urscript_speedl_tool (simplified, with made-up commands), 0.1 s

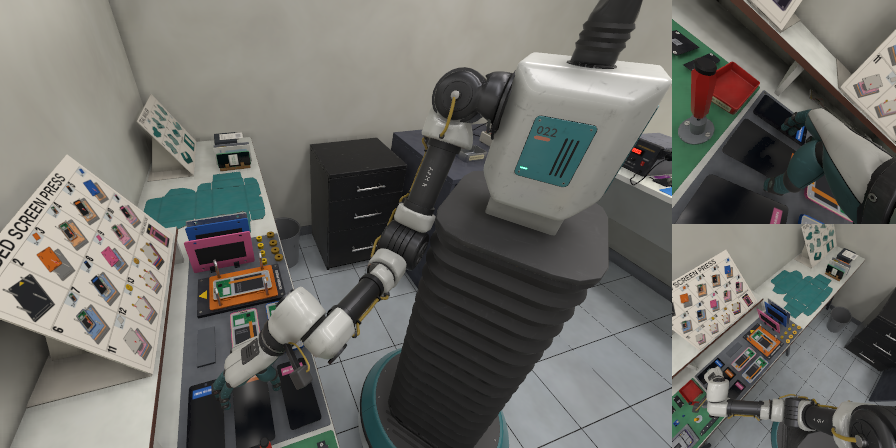R -152 650 303, -2 100 -1, -95 -2 -31, 81, tips 15 -2 124, 24 95 125, 6 95 125, -10 40 66, -21 39 60. Base. Camera 702, 2 60 80, 100 -3 0

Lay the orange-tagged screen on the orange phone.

speedl(in_tool([0.000, 0.003, 0.092, 0.00, 0.00, 0.00]), a=5)
rq_move(39)
set_thumb([0.000, 0.000, 0.000])
set_index([0.000, 0.000, 0.000])
set_middle([0.000, 0.000, 0.000])
set_ring([0.000, 0.000, 0.000])
set_little([0.000, 0.000, 0.000])
set_base([0.000, 0.000, 0.00])
